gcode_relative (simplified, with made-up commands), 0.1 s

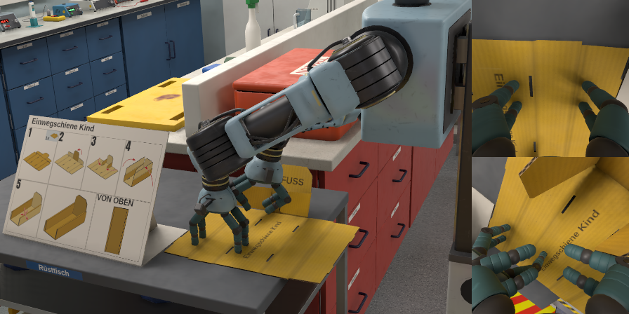R 396 -21 66, 21 15 -97, -79 -55 -26, 34, tips 19 -25 109, 19 25 109, -19 25 110, -19 -25 109. L 454 50 16, 0 0 -100, 100 1 0, 93, tips 19 54 131, 19 -54 131, -19 -54 131, -19 55 131. Base. Camera -225 1252 723, 43 -83 -34, -89 -44 -5

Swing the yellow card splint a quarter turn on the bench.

T1 G91 G1 X-4.4 Y-13.6 Z12.8 A0.3 B1.0 C1.1 S33.5
T2 G91 G1 X0.0 Y0.0 Z0.0 A0.0 B0.0 C0.0 S93.4
